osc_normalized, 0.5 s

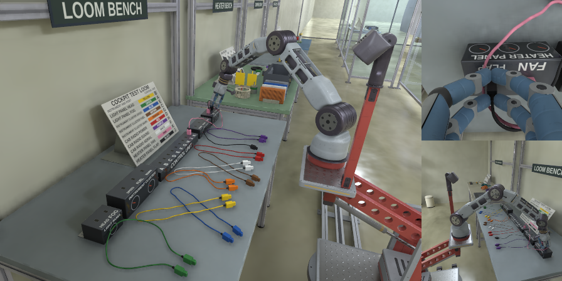R 926 -352 94, 29 0 -96, 0 100 0, 0, tips 18 -6 146, 18 6 145, -18 9 147, -18 -9 147. Base. Camera 419 1260 679, 28 -86 -44, -94 -33 4

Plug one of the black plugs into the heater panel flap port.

[0.000, 0.001, 0.005, 0.000, 0.000, 0.000, 0.81, 0.000, -0.057, 0.016, 0.000, 0.080, 0.028, 0.000, 0.087, 0.025, 0.000, -0.084, 0.024, 0.000, 0.000, 0.000]
